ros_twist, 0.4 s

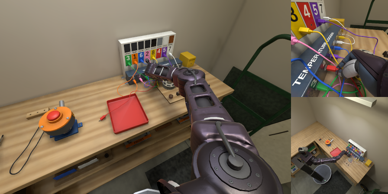R 624 -498 39, 61 -5 -79, -29 -94 -17, 0, tips 9 35 104, 13 46 106, 5 37 53, -8 35 48, -18 35 43. Base. Head -37 46. Camera 122 -38 547, 55 -42 -72, -60 -80 1

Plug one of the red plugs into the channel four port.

twist: {linear: {x: 0.004, y: -0.001, z: -0.003}, angular: {x: 0.00, y: 0.00, z: 0.00}}
gripper: {position: 0.000}
thumb: {thumb_x: 0.001, thumb_y: 0.009, thumb_z: -0.003}
index: {index_x: 0.004, index_y: -0.012, index_z: -0.007}
middle: {middle_x: 0.000, middle_y: 0.000, middle_z: 0.000}
ring: {ring_x: 0.000, ring_y: 0.000, ring_z: 0.000}
little: {little_x: 0.000, little_y: 0.000, little_z: 0.000}
cmd_vel: {linear: {x: 0.000, y: 0.000}, angular: {z: 0.003}}
head: {pan: 0.00, tilt: 0.00}
